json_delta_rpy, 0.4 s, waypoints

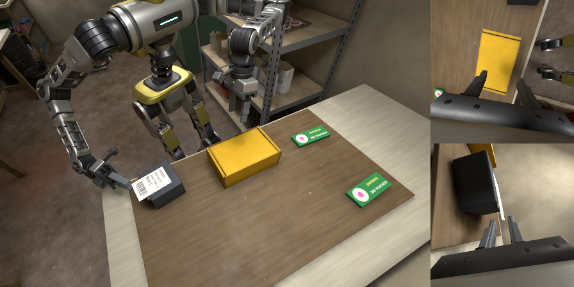R 266 -415 86, 96 28 0, 0 0 100, 25. L 435 -42 231, 8 -20 -98, -92 36 -15, 64. Base. Camera 728 -429 662, -47 44 -77, 74 67 -7

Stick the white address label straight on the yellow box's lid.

{"right": {"position": {"x": 23.7, "y": 6.9, "z": -0.1}, "rotation": {"roll": 0.0, "pitch": 0.1, "yaw": 0.0}}, "left": {"position": {"x": -0.1, "y": 0.0, "z": 0.1}}, "base": {"forward": -0.1, "left": 0.1, "turn_left": 0.0}}
